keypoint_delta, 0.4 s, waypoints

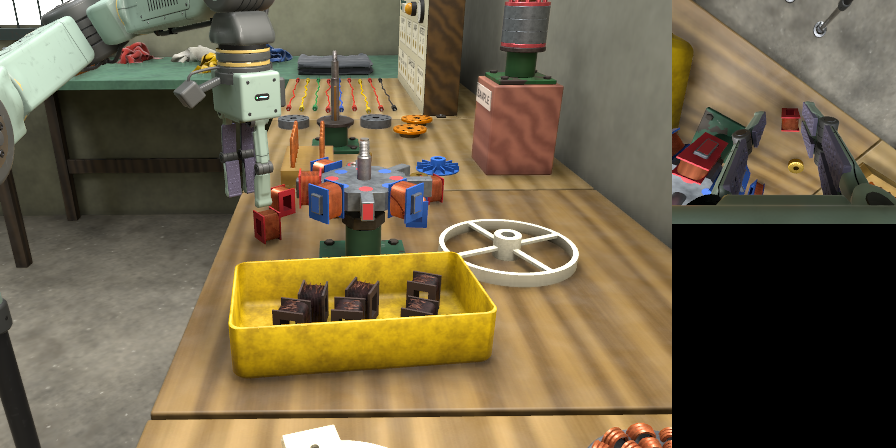R -110 244 714, 0 100 -1, -57 1 82, 46. Base. Camera 328, 0 38 92, 100 1 0

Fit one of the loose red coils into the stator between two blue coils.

R498509511500500502502499504 B500500500
